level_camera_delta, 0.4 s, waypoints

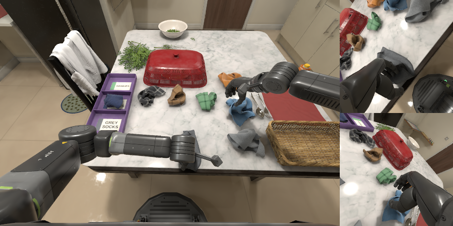R 271 484 435, 0 100 0, -34 0 94, 40, tips 15 20 124, 21 74 125, 4 74 125, -12 75 122, -28 77 109. L 63 613 206, -10 96 -27, -32 -29 -90, 41, tips 15 -19 125, 21 -75 125, 4 -75 125, -13 -76 122, -28 -78 109. Base. Head 0 52. Camera 644, 0 80 60, 100 0 0

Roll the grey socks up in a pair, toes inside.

R500500500500500500501t500500500i500500500m500500500r500500500l500499500 L493506480508499496501t500500500i500499500m500499500r500500500l500500500 B500500500 E499499
